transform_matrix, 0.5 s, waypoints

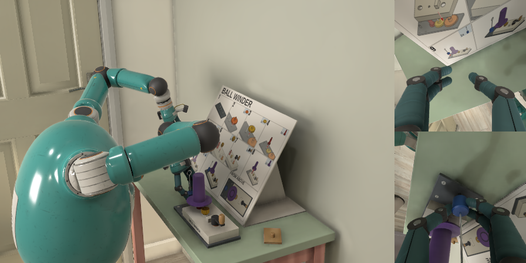R 360 27 955, 23 -26 -94, 74 67 -1, 21, tips 0 -21 145, 12 17 146, -12 17 146. L 393 299 1067, 31 5 -95, -38 -91 -17, 31, tips 0 25 146, 12 -23 147, -12 -23 147. Base. Camera -34 -1433 1722, 27 90 -33, 96 -29 -3
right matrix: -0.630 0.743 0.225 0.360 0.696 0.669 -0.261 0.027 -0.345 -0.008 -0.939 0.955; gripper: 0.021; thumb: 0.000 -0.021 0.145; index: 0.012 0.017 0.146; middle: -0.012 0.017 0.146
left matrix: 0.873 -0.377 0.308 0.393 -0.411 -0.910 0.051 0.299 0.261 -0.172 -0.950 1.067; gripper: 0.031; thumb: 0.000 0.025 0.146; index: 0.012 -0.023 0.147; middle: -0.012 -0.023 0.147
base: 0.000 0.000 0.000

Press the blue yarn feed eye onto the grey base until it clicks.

right matrix: -0.574 0.792 0.208 0.359 0.745 0.611 -0.269 0.027 -0.340 0.000 -0.940 0.945; gripper: 0.007; thumb: 0.000 0.009 0.130; index: 0.012 -0.006 0.136; middle: -0.012 -0.006 0.136
left matrix: 0.873 -0.377 0.309 0.393 -0.411 -0.910 0.051 0.299 0.262 -0.172 -0.950 1.067; gripper: 0.030; thumb: 0.000 0.024 0.146; index: 0.012 -0.024 0.147; middle: -0.012 -0.024 0.146
